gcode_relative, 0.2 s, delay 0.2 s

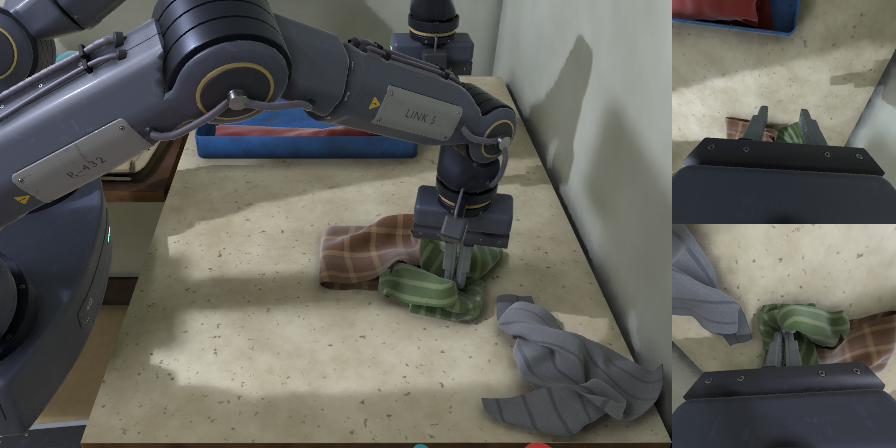R 625 -62 41, 2 5 -100, -95 32 -1, 3. L 637 192 134, 0 -5 -100, 100 -10 0, 46. Base. Camera 398 -712 611, 9 80 -59, 99 -11 0

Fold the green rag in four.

T1 G91 G1 X-0.2 Y-2.5 Z-4.6 A0.0 B0.0 C0.0 S3.4
T2 G91 G1 X-0.5 Y-1.8 Z-0.6 A0.6 B0.0 C-0.3 S45.6
